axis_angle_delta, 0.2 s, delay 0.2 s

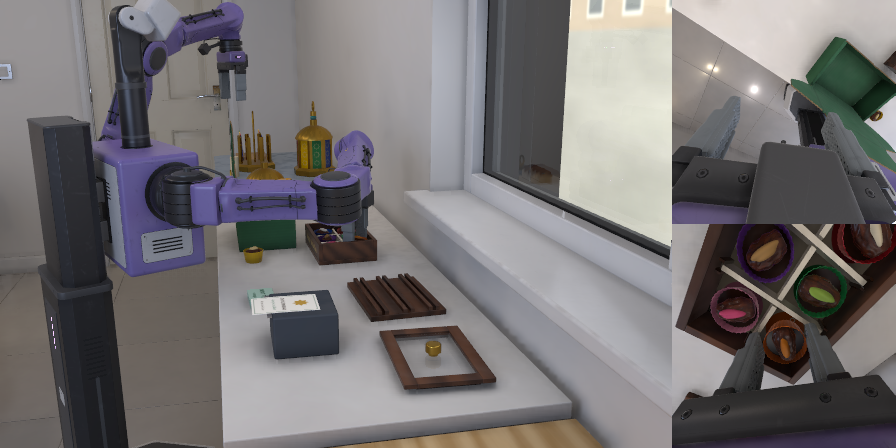R 508 -178 55, 0 0 -100, 92 40 0, 47. L 441 333 370, 0 0 -100, 0 -100 0, 94. Base. Camera -405 -1520 509, 52 81 -25, 84 -54 -2

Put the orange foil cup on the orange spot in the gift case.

right position: 0.0 0.0 -0.5; gripper: 4.9
left position: 0.0 0.0 0.0
base: 0.0 0.0 0.0
